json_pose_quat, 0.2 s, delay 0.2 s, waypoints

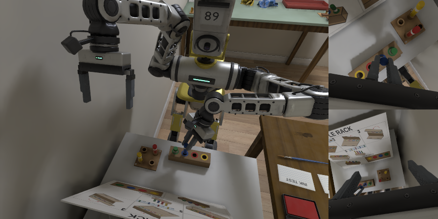R 501 -210 384, 43 5 -90, 4 -100 -3, 110. L 395 -2 100, 30 -30 -91, -70 -71 0, 17. Base. Camera 769 26 689, -66 -21 -72, -28 96 -2
{"right": {"position": [0.501, -0.210, 0.384], "rotation": [0.020, -0.975, -0.016, -0.221], "gripper": 0.110}, "left": {"position": [0.395, -0.002, 0.100], "rotation": [0.084, 0.903, -0.371, 0.200], "gripper": 0.017}, "base": [0.000, 0.000, 0.000]}

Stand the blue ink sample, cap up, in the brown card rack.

{"right": {"position": [0.500, -0.210, 0.384]}, "left": {"position": [0.395, -0.002, 0.089], "rotation": [0.079, 0.903, -0.371, 0.199], "gripper": 0.013}, "base": [-0.001, 0.000, 0.000]}
